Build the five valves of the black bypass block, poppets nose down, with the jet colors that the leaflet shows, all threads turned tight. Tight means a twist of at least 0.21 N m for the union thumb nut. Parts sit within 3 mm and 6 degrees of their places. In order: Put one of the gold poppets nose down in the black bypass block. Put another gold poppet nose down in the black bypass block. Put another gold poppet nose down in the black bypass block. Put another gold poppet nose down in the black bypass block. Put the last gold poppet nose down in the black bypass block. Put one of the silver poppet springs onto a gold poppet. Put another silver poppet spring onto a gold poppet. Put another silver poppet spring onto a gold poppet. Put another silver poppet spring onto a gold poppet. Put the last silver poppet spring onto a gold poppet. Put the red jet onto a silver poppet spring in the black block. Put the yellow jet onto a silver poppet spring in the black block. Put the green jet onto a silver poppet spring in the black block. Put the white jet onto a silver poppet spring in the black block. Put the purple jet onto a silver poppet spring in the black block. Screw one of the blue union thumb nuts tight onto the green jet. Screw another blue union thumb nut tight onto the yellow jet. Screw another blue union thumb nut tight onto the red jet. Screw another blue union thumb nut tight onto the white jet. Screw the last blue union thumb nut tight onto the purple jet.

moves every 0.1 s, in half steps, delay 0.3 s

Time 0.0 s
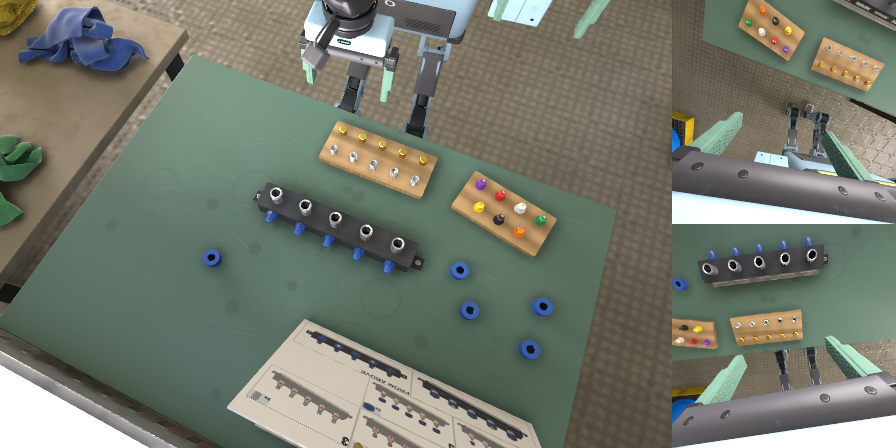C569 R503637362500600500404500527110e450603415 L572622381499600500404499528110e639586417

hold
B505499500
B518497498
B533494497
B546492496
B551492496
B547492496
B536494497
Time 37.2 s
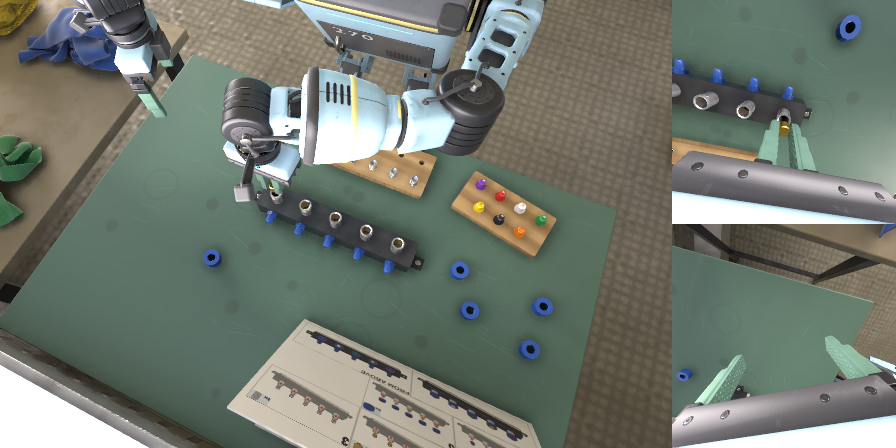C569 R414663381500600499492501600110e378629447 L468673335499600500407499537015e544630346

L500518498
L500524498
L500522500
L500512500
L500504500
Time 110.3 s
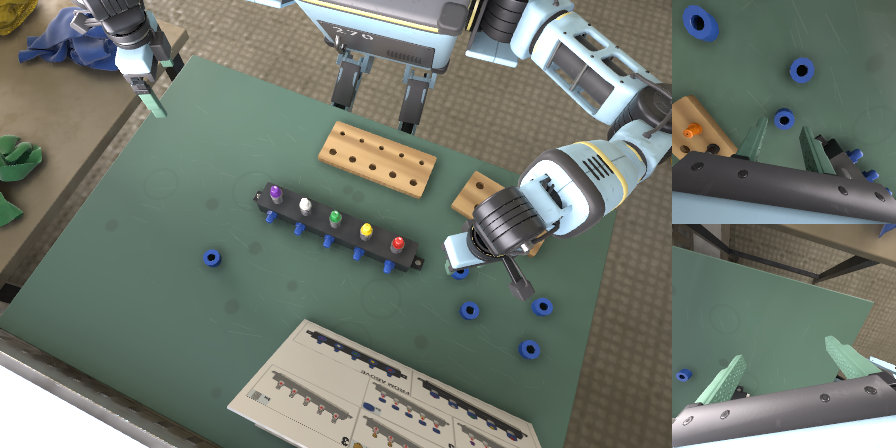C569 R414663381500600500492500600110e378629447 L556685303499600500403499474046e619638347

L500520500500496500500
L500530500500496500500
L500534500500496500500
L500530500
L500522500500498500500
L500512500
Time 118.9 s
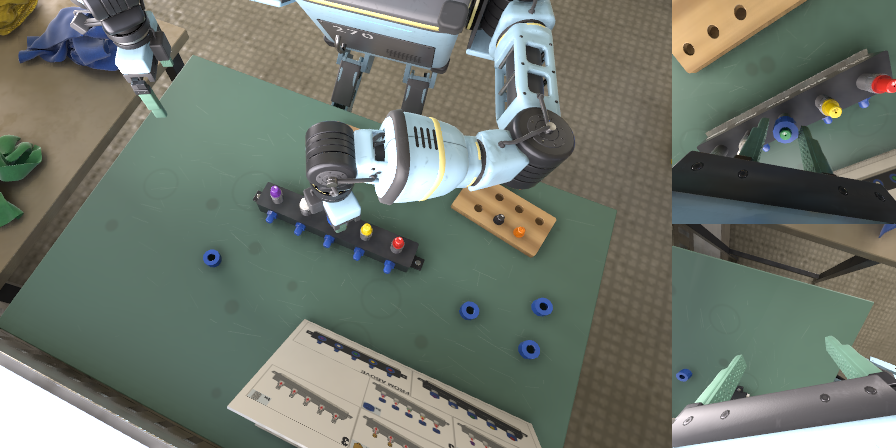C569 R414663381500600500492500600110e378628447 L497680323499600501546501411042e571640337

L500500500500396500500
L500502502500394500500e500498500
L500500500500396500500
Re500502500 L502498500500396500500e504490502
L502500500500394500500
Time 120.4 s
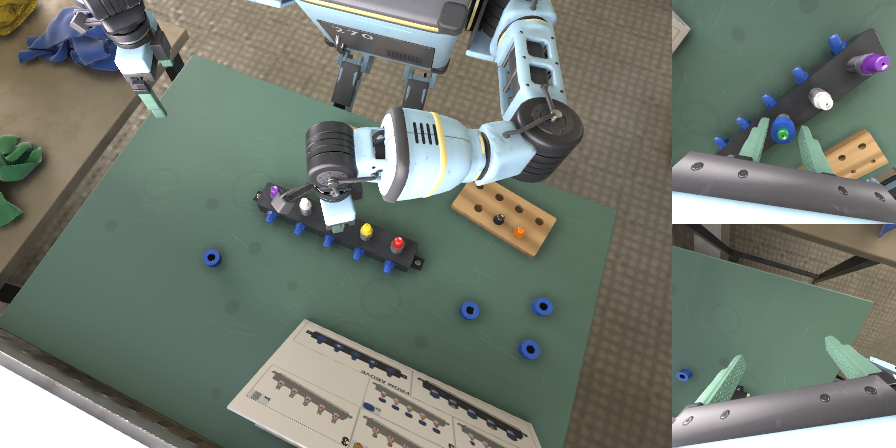C569 R414663381500600500492500600110e378628447 L497679323499600501465499594042e572635337

L500500500498394500500e502492502
L500500498498394500500
L500500500500396502500e502488502
L500500500500402502500
L502500500500438500500
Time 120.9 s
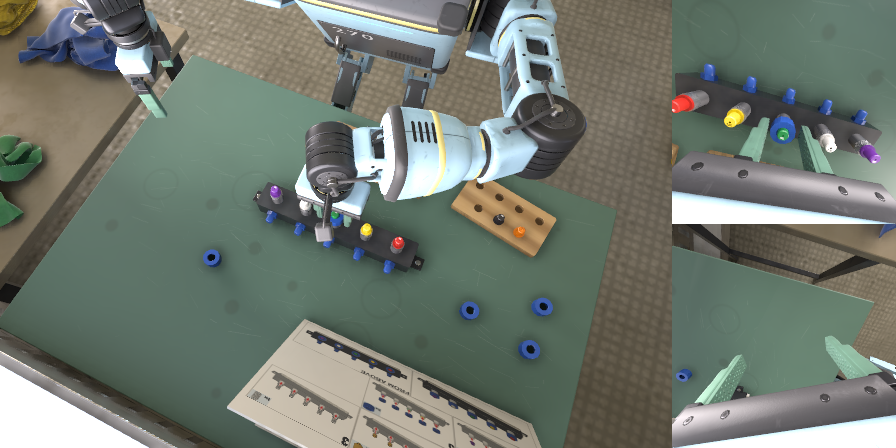C569 R414663381500600500492500600110e378629447 L497679323500600500403499523042e572633338

L500500500500478500500
hold
L500500500500500500480
hold
hold
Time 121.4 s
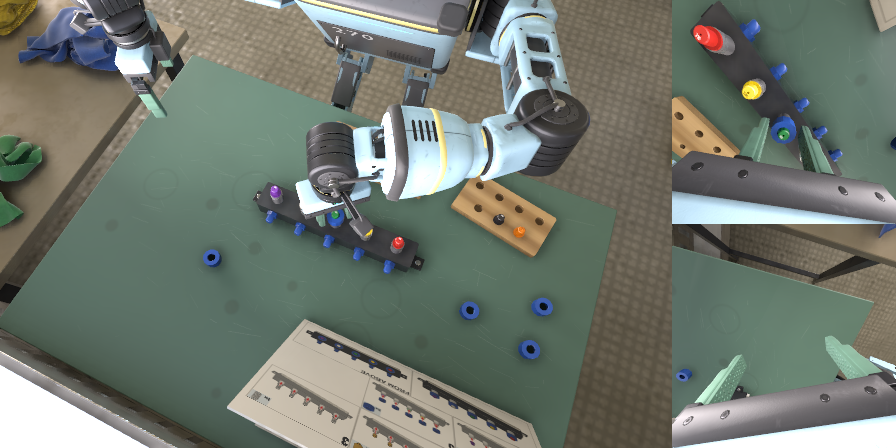C569 R414663381500600500492500600110e378629447 L497680323499600501406499466042e572631338

hold
L498500500500508500500
L498500500500544500500
L498500500500584500500
L498500500500602500500e498508498
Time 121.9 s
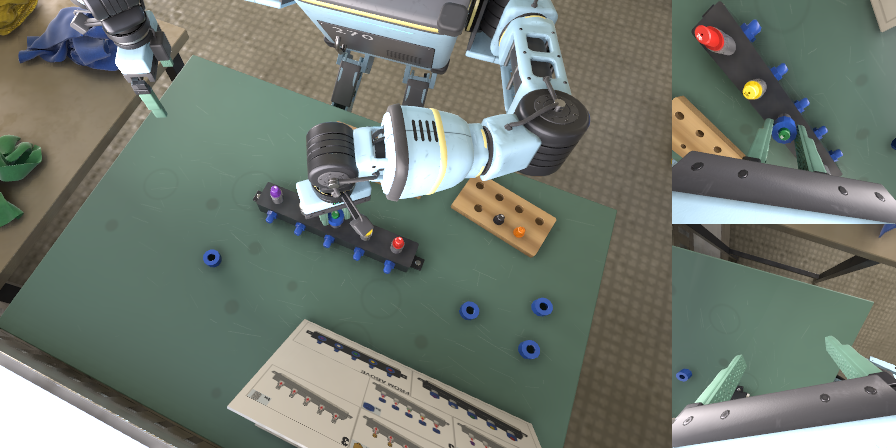C569 R414663381500600500492500600110e378629447 L497680323499600501406500467031e572631338

L498500500500608500500
L498500500502608500500e502506500
L496500500502606500500
L496500500500606500500
L496500500500608500500e496508498
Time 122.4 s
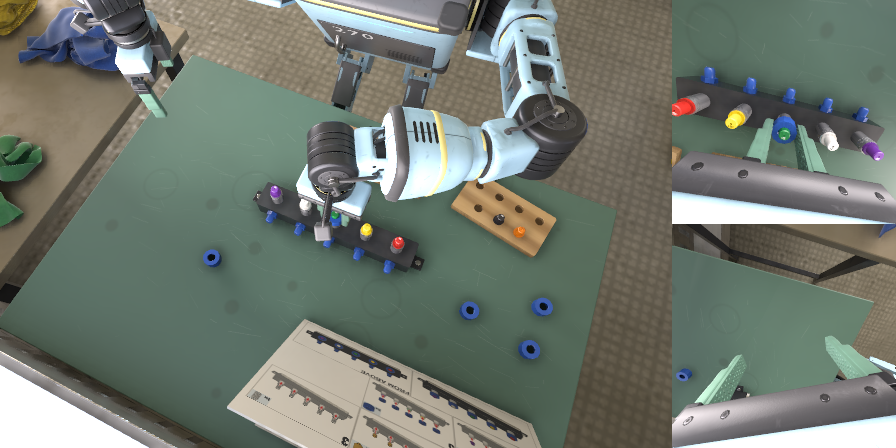C569 R415663381500600500492500600110e378629447 L497680323499600500411499545031e572633338

L496500500502608500500
L496500500502608500500e498502498
L496500500500608502500
L496500500502608502500
L496500502502606500500
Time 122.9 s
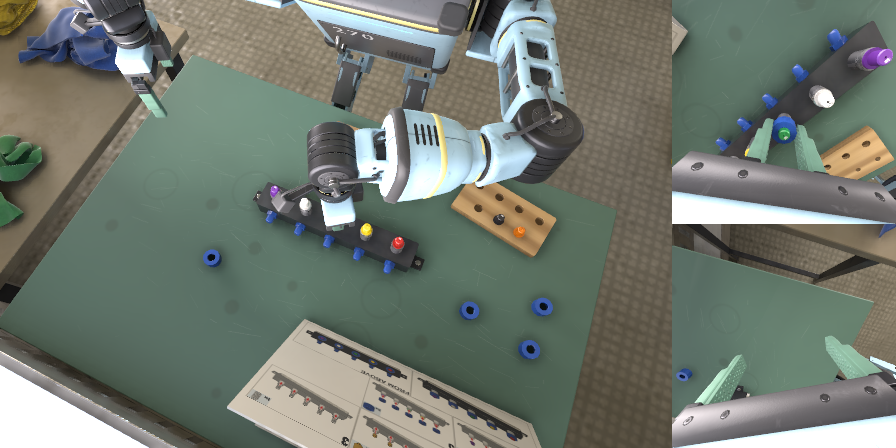C569 R415663381500600500492500600110e378629447 L497680323500600500487500599031e572635337

L494500502502608500500e498504500
L496500502502608500500
L496498502502608500500
L496498502502608500500e498502500
L496498502502608500500
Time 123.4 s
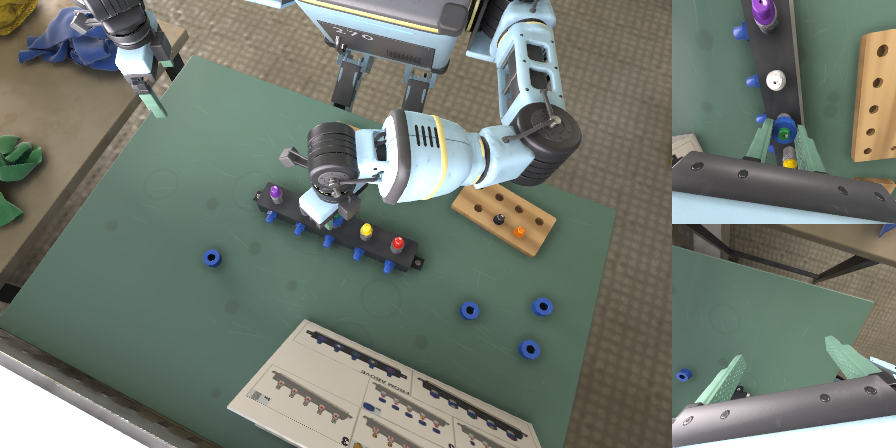C569 R415663381500600500492500600110e378629447 L497680323499600500576501565031e572637337

L496498502502606500500
L496498502502606500500
L496498502500608500500e498500500
L496498502500608500500
L496498502500608498500
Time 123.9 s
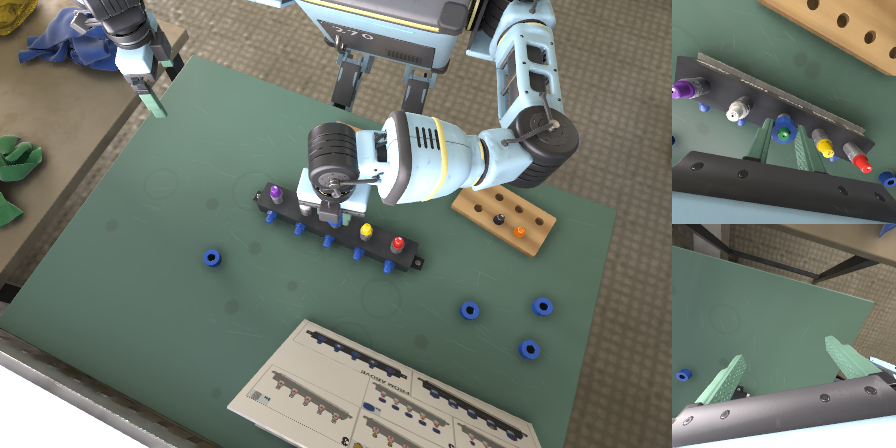C569 R415663381500600500492500600110e378629447 L497680323499600500596501472031e572639337

L498498502500600498500
L498498502500564500500
L498498502500524500500
hold
hold
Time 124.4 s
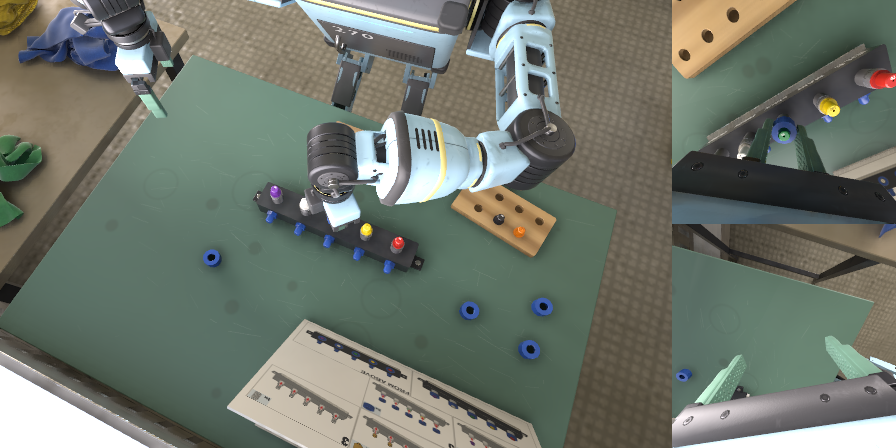C569 R414663381500600500492500600110e378628447 L497680323499600501536501407031e571640337

L498498502500500500511
hold
hold
hold
L500500500500478500500e498492500
L500500500500436500500
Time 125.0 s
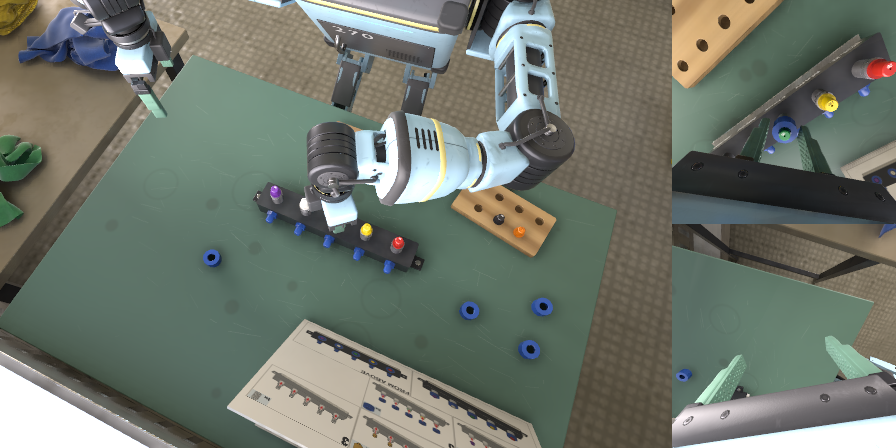C569 R414663381500600500492500600110e378628447 L497680323499600501531501405042e571640337

L500500500500406500500
L500500500500396500500e500496500
L500502500500394500500
L500500498500396500500e504490502
L500498500500394500500
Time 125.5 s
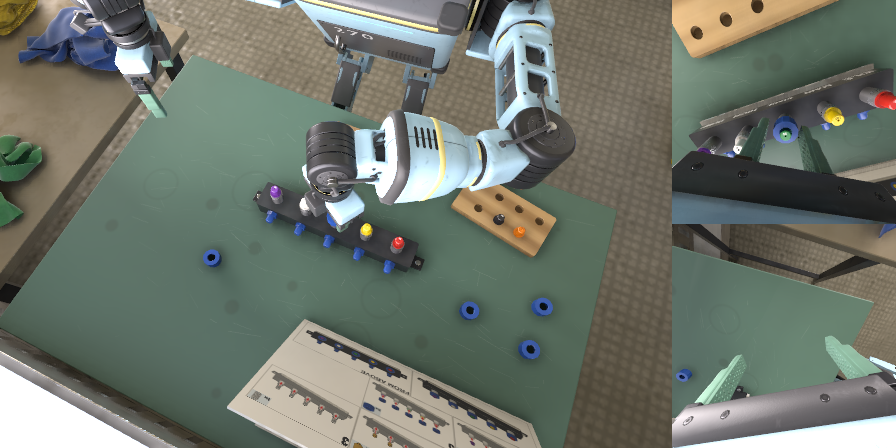C569 R414663381500600500492500600110e378629447 L497680323499600501566501425042e571640337

L500500500498394500500
L500504500500396500500
L500500500500394500500e500494500
L502500500500394500500
L500498500500396500500
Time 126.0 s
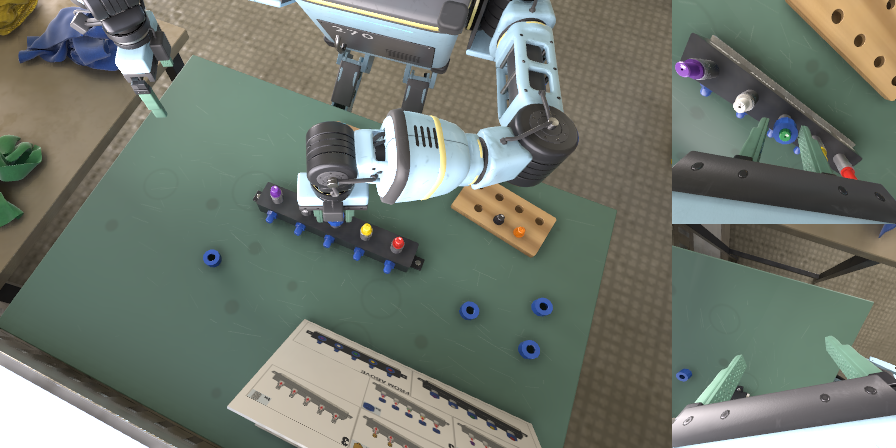C569 R414663381500600500492500600110e378628447 L497680323499600500599501514042e571638337

L500498500500394500500e500486502
L500502500500394500500
L500500500500396500500
L500502500500396500500
L500500500500396500500e502492500
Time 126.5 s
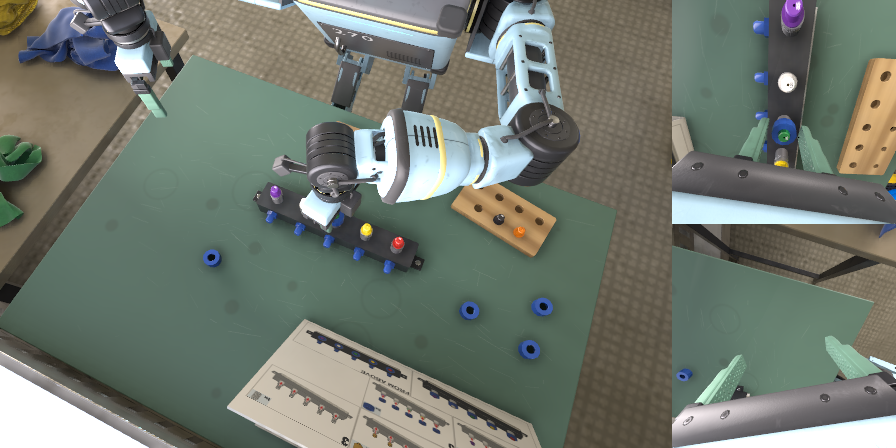C569 R414663381500600500492500600110e378629447 L497680323499600501543500590042e572637337

L500500500500396500500
L502500500498396500500
L500500500498394500500e500490502
L500498500500394500500
L500498500500394500500e498488502
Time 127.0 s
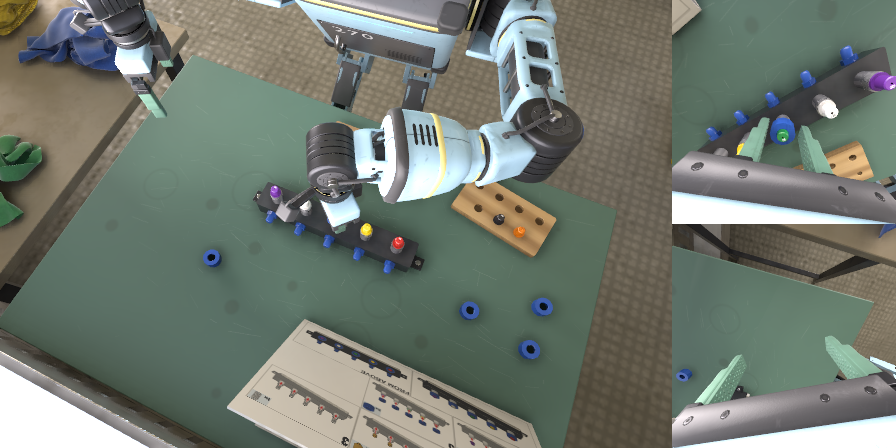C569 R414663381500600500492500600110e378628447 L497680323499600501449499586042e572635337

L500500500500396500500
L500500500500396500500e500490502
L500502500500418500500
L500500500500460500500
hold
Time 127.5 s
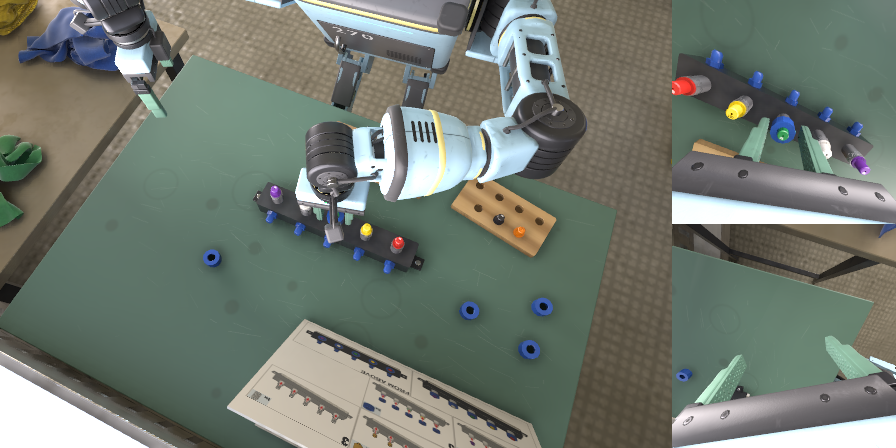C569 R414663381500600500492500600110e378629447 L497680323499600500400499506042e572632338

hold
L500500500500500500480
hold
hold
hold
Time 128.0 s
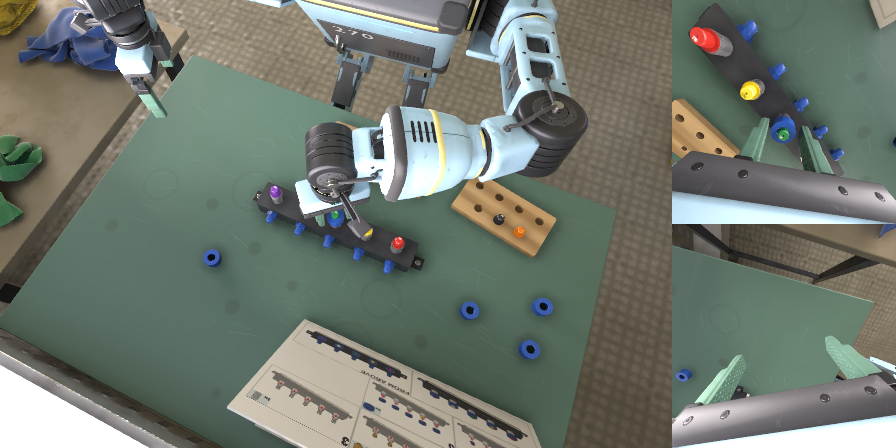C569 R414663381500600500492500600110e378628447 L497680323500600501405500469042e572632338

L498500498500524502500
L498500498500566502500
L498500498500596502500e502502500
L498500498500606502500
L498500498500608502500
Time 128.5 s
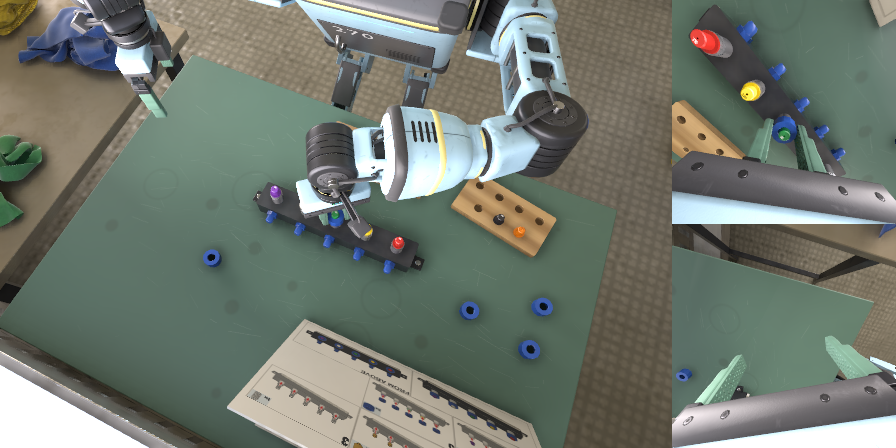C569 R415663381500600500492500600110e378628447 L497680323500600501403500475031e572632338

L496500498500606502500
L496500500500606502500e498508498
L496500500500606500500
L496500500502608500500
L496500500502608500500e498504498
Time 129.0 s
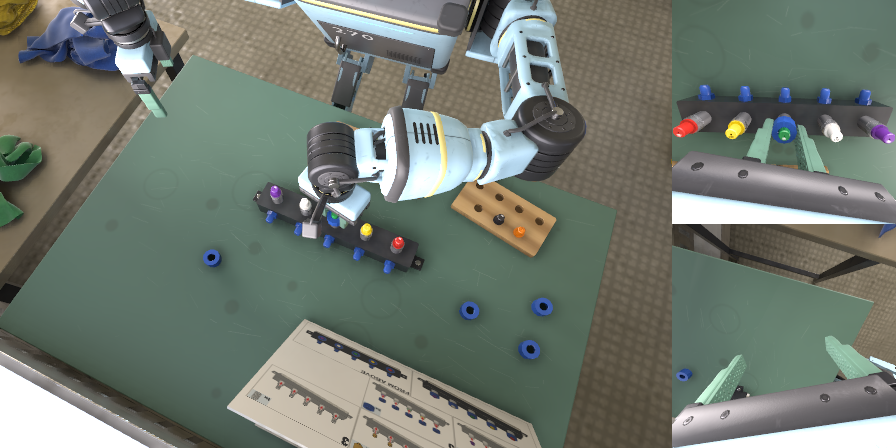C569 R415663381500600499492501600110e378629447 L497680323500600501422499563031e572634337

L496500500502608502500
L494500501502608502500
L494500501502606502500e500504500
L494500502502608500500
L494500502502608500500
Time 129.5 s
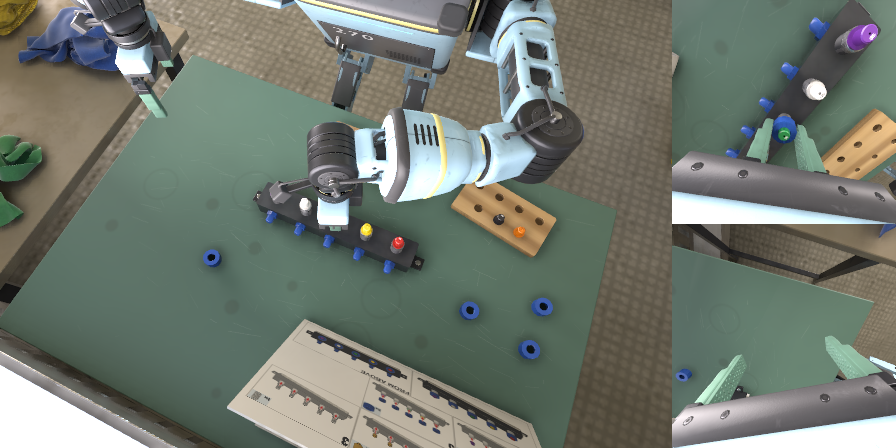C569 R415663381500600500492500600110e378629447 L497680323500600500509500600031e572636337

L496500502502608500500
L496500502502608500500
L496500502502608500500e500502500
L496500502502608500500
L496500502502608500500
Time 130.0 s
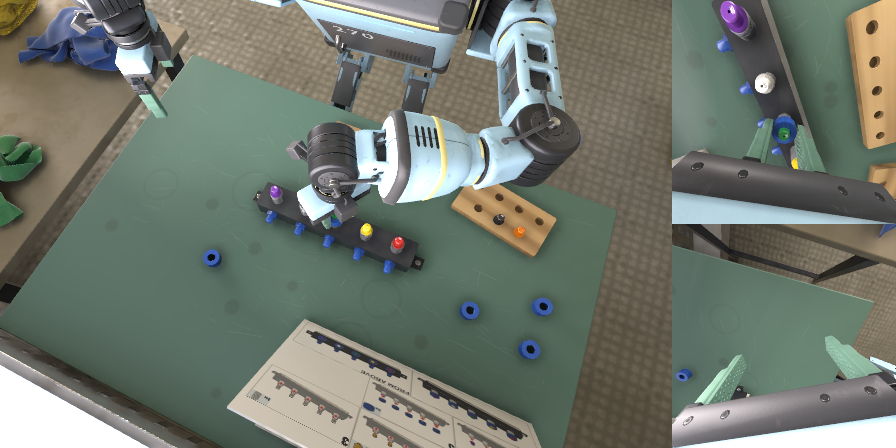C569 R415663381500600500492500600110e378628447 L497680323499600500588501548031e572638337

L496498502502606500500e498504500
L496498502500608500500
L496498502500608500500
L498498502500606500500e498498500
L498498502500586500500
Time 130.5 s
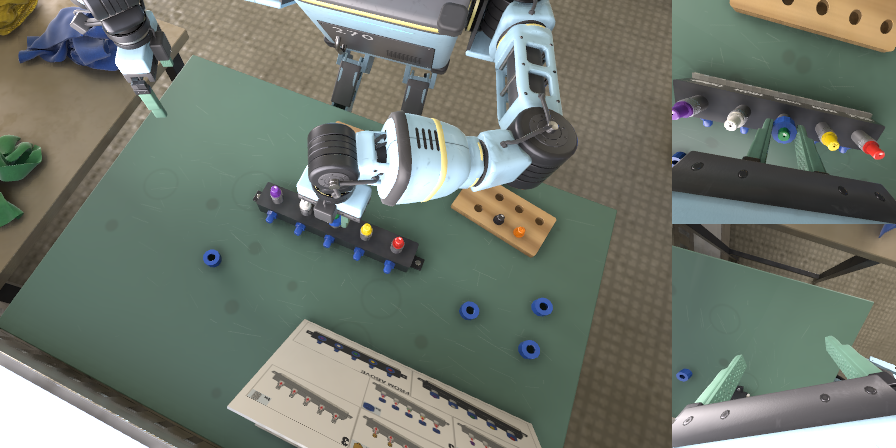C569 R414663381500600500492500600110e378629447 L497680323499600500593501463031e572639337

L498498502500544500500
hold
hold
L498498502500500500511
hold
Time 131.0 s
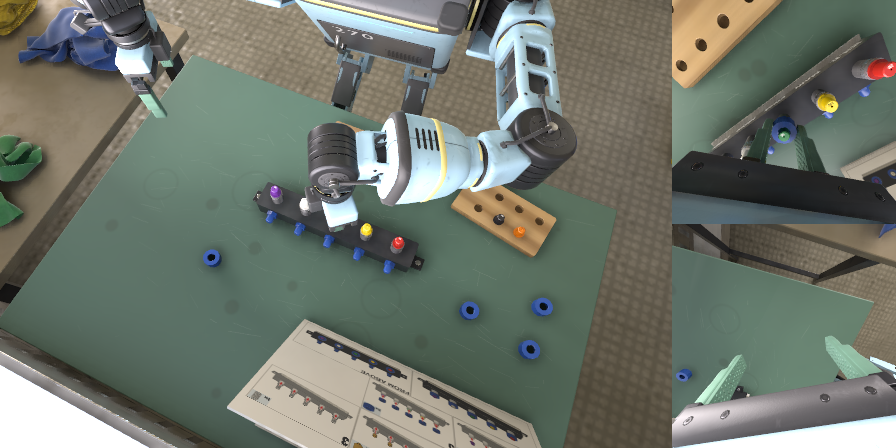C569 R414663381500600500492500600110e378629447 L497680323499600501531501405031e572640337

hold
hold
L500500500500492498500
L500500500500456500500
L500500500500418500500
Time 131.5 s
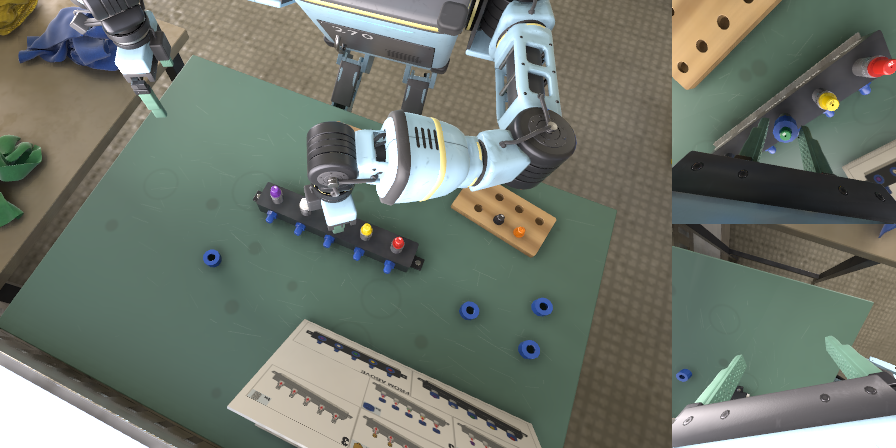C569 R414663381500600500492500600110e378629447 L497680323499600501530501405042e571640337

L500502500500398500500e498494500
L500502500500396500500
L500500500500394500500
L500500500500396500500e500496500
L500500498498396500500
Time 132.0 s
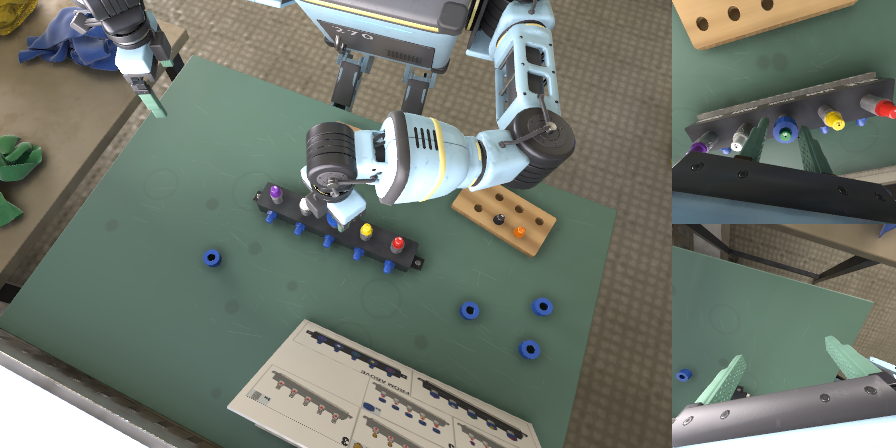C569 R414663381500600500492500600110e378629447 L497680323499600501573501432042e571639337

L502498500498394500500
L500498500500394500500e502490502
L500500500500396500500
L500500500500394500500
L500504500500396500500e500496500
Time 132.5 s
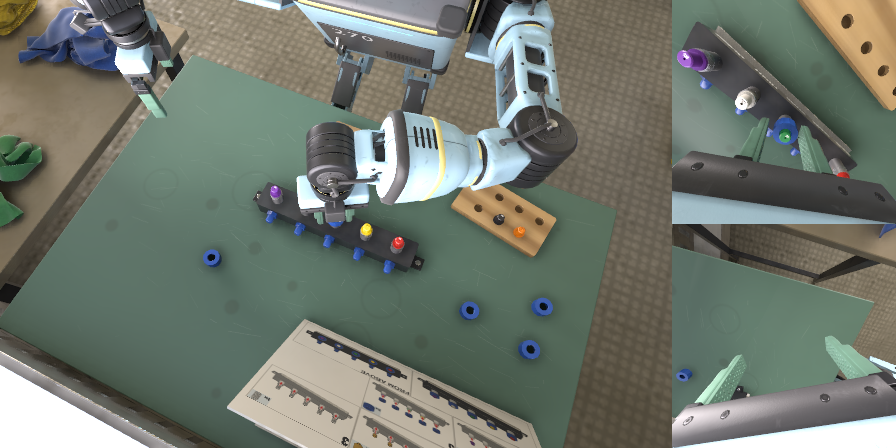C569 R414663381500600499492501600110e378629447 L497680323499600500597501523042e571639337

L500500500500394500500
L500498500500394500500
L500498500500396500500e504490502
L500502500500394500500
L500500500498394500500
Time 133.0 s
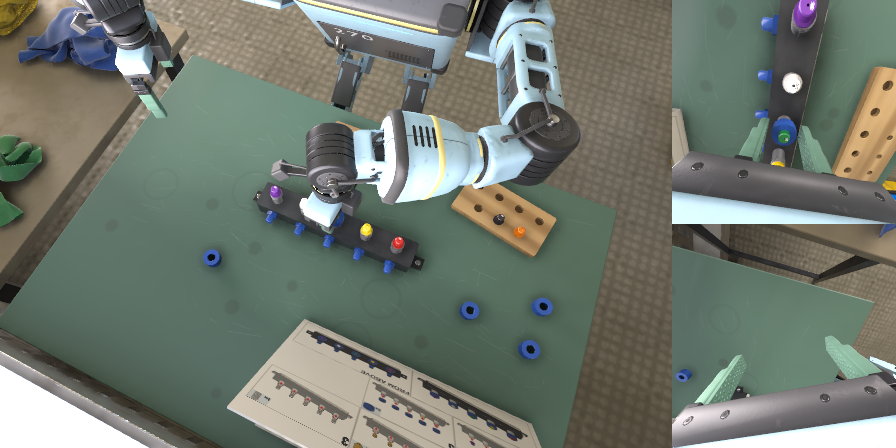C569 R414663381500600500492500600110e378629447 L497680323499600500544500590042e572637337

L500502500500396500500e504492504
L500500500500396500500
L502498500500394500500
L500500500500394500500
L500500500498396500500e500488502
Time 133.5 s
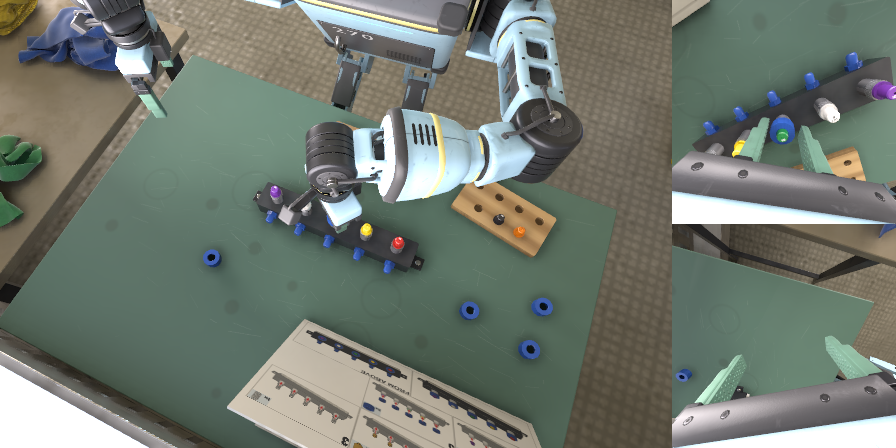C569 R414663381500600500492500600110e378629447 L497680323499600501442499582042e572635337

L500500500498394500500
L500498500500402500500
L502502500500438500500
hold
hold
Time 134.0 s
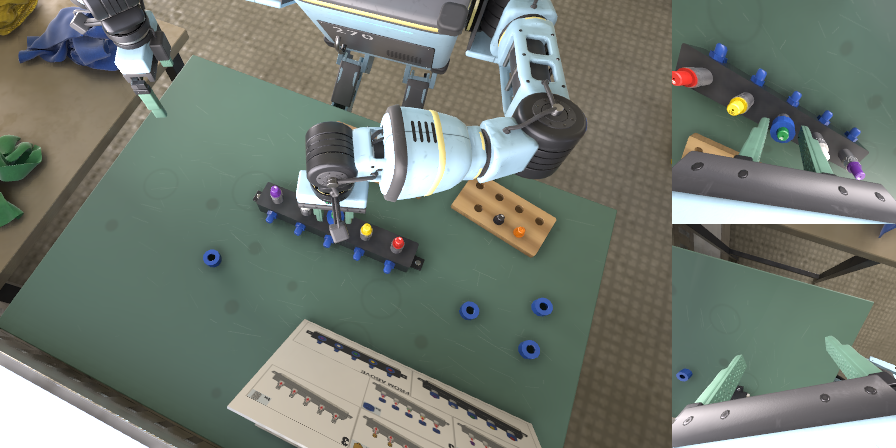C569 R414663381500600500492500600110e378629447 L497680323499600500400499497042e572632338

L500500500500500500480
hold
hold
hold
L498500500500508502500e504492502
